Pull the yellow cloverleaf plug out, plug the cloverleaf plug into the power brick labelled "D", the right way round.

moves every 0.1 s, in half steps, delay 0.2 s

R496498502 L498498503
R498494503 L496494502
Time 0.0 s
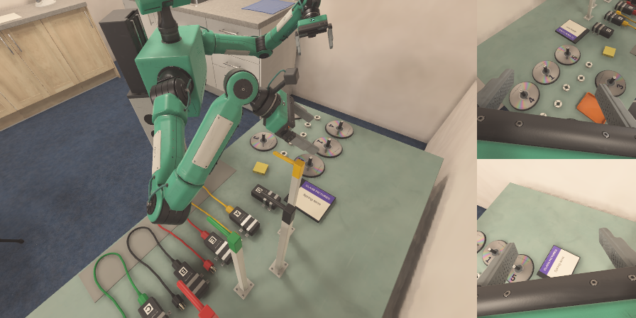C549 R541600357579561489488498401110e443635332 L571603484503555417402519508110e526636581

R499486502e500486500 L497486501e501490498
R497474501e500476500 L497476501e499478497
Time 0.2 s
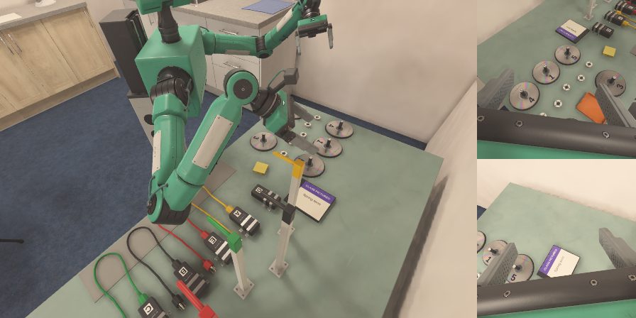C549 R541600357579561490488498401110e443635332 L571603484503555417402518508110e526636581

R496464502e500468500 L498466503e499468497
R496456502e498456499 L496456502e501460498
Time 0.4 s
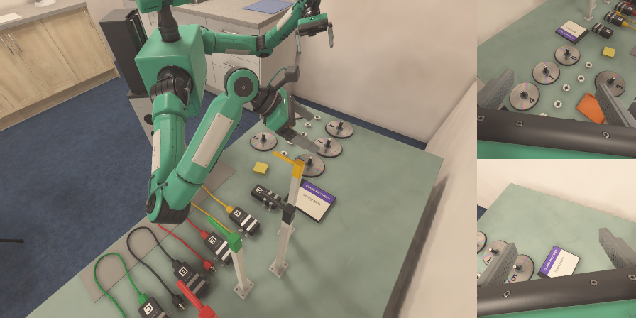C549 R541599357579561490488498401110e443634332 L571601484503555417402518508110e526635581

R498448503e498446496 L496448502e502452497
R499446502e498444496 L499446502e502450497
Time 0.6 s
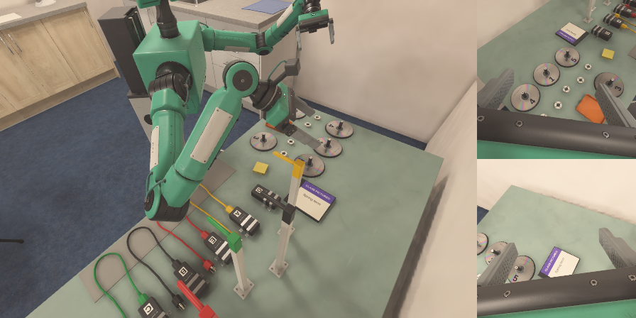C549 R541595357579561490488498401110e443631332 L571597484503555417402518509110e526631581

R497448501e499448497 L499450502e501452498
R497452501e500454500 L498454503e501456498
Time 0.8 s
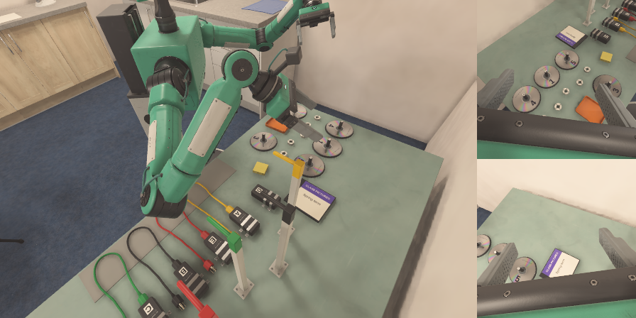C549 R541589357579561490488498401110e443625332 L571591484503555417402518509110e526626581

R496456502e500456500 L498456503e501458498
R498458503e500458500 L496458502e501460498
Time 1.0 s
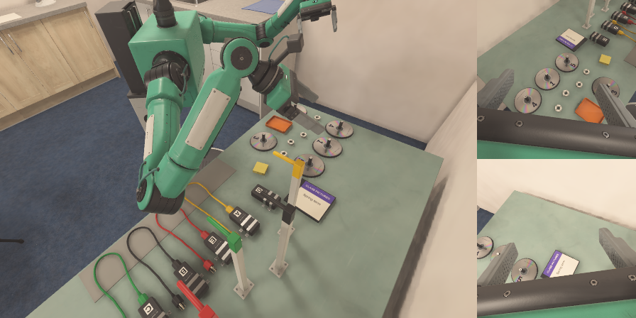C549 R541584357579561490488498401110e443619332 L571586483503555417402518509110e526621581

R498456503e500458500 L496458502e501460498
R496454502e500456500 L498456503e501458498
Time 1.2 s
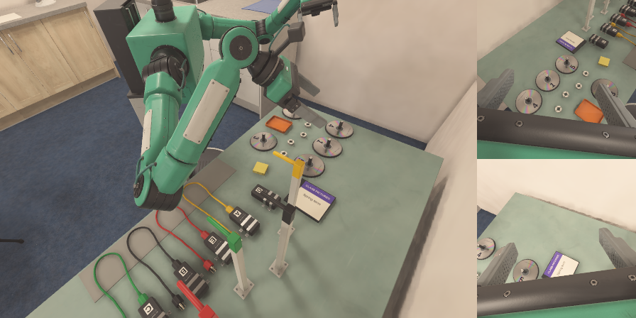C549 R541579357579561490488498401110e443615332 L571582484503555417402518509110e526616581

R496458502e500458500 L499456502e501458498
R498460503e500460500 L497460501e501462498
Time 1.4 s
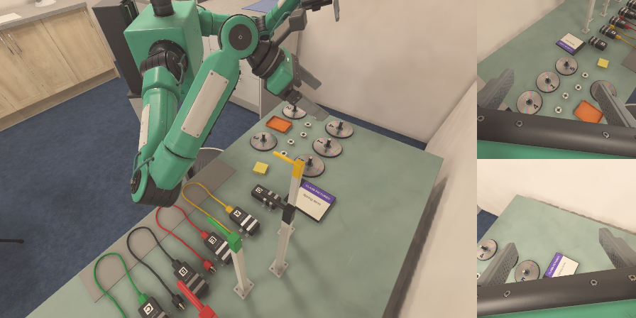C549 R541575357579561490488498401110e443610332 L571577484503555417402518509110e526612581

R499460502e498460499 L496460502e499464497
R497458501e498458499 L498458503e499462497
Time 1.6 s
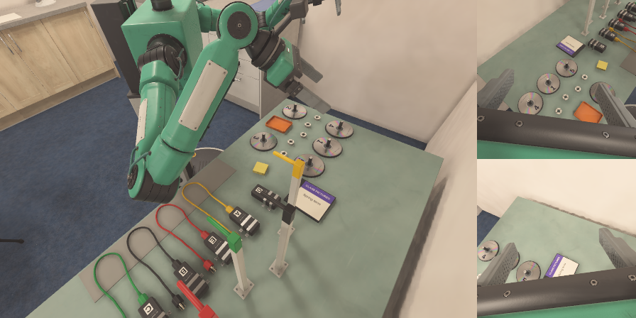C549 R541570357579561490488498401110e443606332 L571573484503555417402518509110e526607581

R496458502e500458500 L498458503e501460498
R496460502e500460500 L496460502e501462498
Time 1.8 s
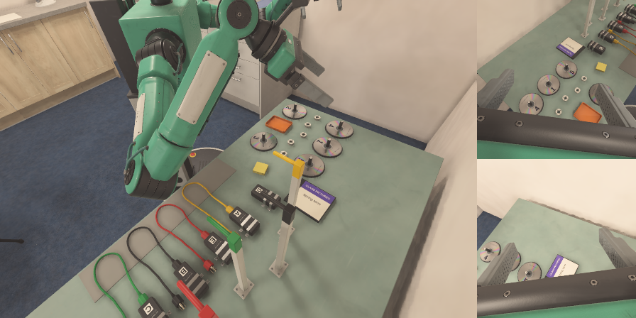C549 R541566357579561490488498401110e443602332 L571569484503555417402518509110e526603581

R498458503e500460500 L496460502e501462498
R498458503e500458500 L497460501e499460497
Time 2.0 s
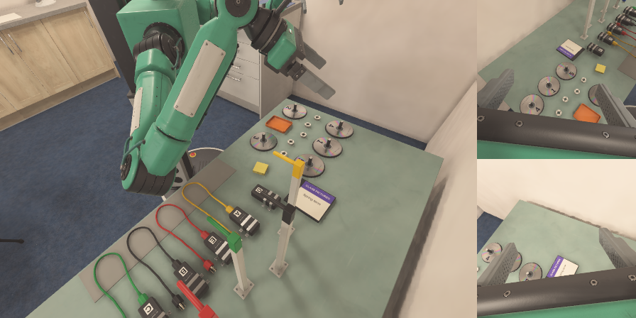C549 R541562357579561490488498401110e443598332 L571565484503555417402518509110e526599581

R496458502e500458500 L499458502e499460497
R496460502e499464502 L498462503e498462499
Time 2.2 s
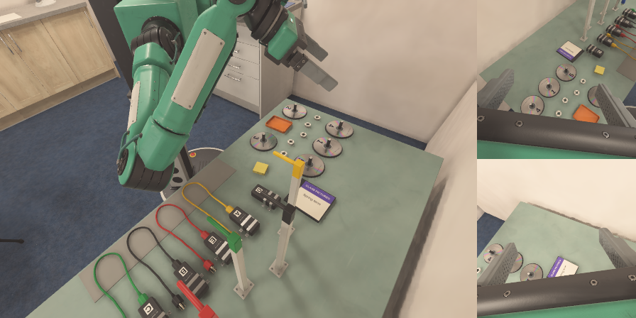C549 R541558357579561490488498401110e443593332 L571560484503555417402518509110e526595581

R496468502e501472503 L496470502e497468501
R496482502 L496482502
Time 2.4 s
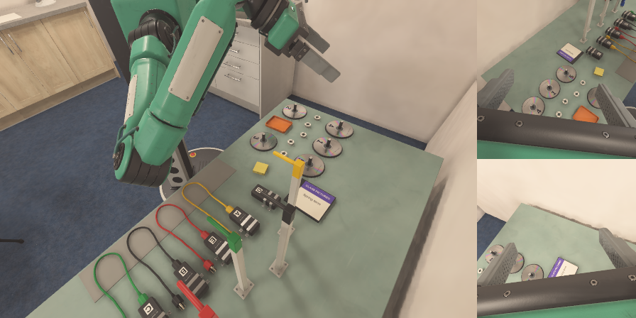C549 R541553357579561490488498401110e443589332 L571556484503555417402518509110e526590581

hold
R499496502
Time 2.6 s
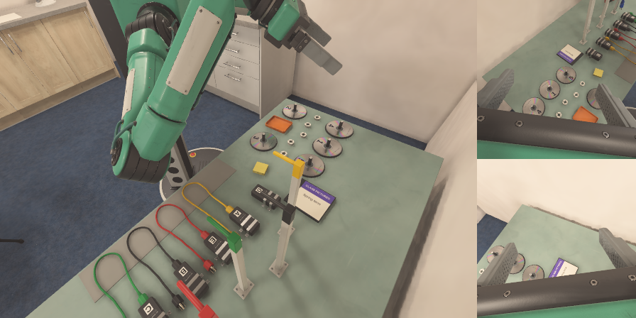C549 R541551357579561490488498401110e443586332 L571553484503555417402519509110e526587581

hold
hold
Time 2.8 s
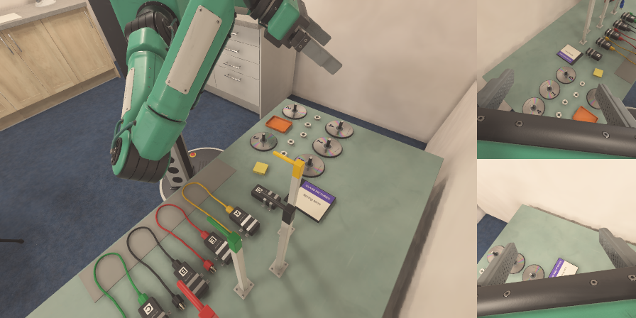C549 R541551357579561490488498401110e443586332 L571553484503555417402518509110e526586581

R471508501501504503496
R444520499503508507488
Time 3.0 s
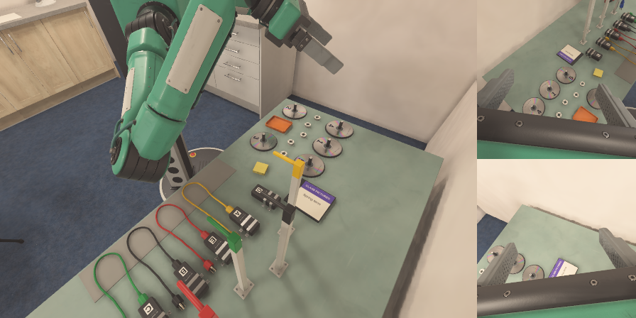C549 R541550357579561490488498401110e443585332 L571553483503555417402518509110e526586581

R424538499506510510500
R414552500504512512493e468558518
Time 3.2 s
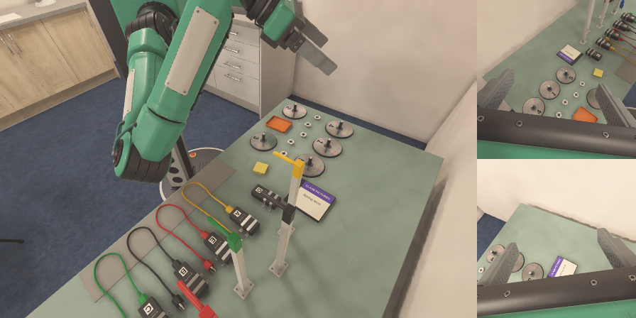C549 R538552357578562488486498401098e443587333 L571553484503555417402518509110e526586581

R414562500506514513500e438546514
R415568498505514515493e422538514
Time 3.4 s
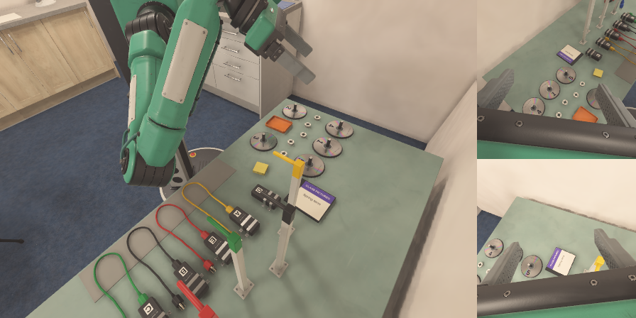C549 R529557356575565487483500401091e443595335 L571553484503555417402518509110e526586581

R419576499505514515500e413538518
R426582500507514516492e406534521
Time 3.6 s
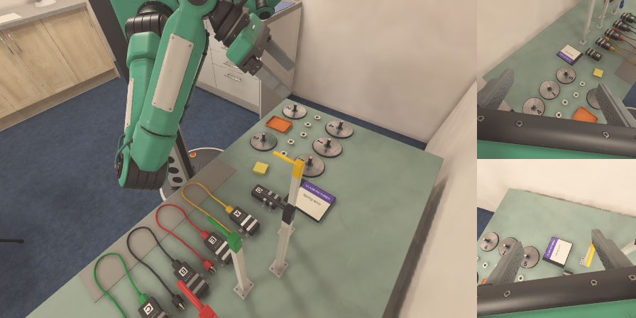C549 R521564356571568485478501403084e437600337 L571553483503555417402518509110e526586581

R433586500507514516500e395526524
R437588500505514515493e389516530
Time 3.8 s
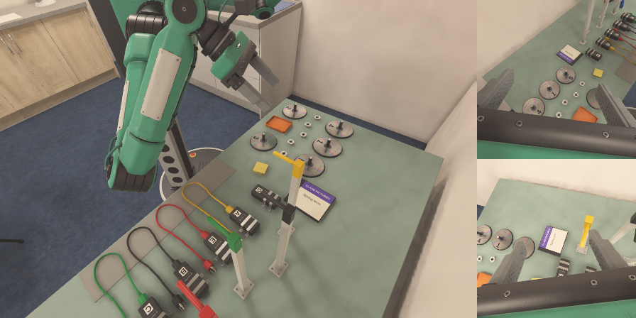C549 R512572356567572483473502404076e428605339 L571553484503555417402518509110e525586581

R439590501506514513500e386508535
R442590500506514513493e402518544 L498498503
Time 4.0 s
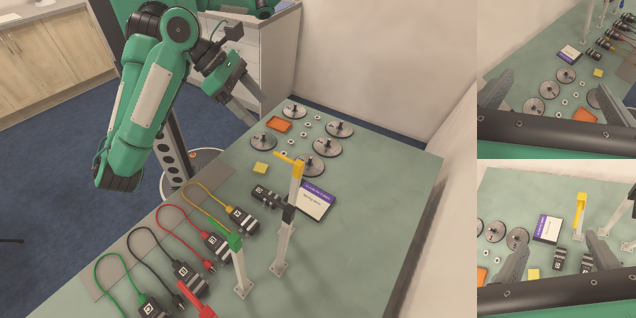C549 R506582355562576481468503405069e417608342 L571553483503555417402518509110e526586581

R447592499506512513500e423532552
R452594499505512515492
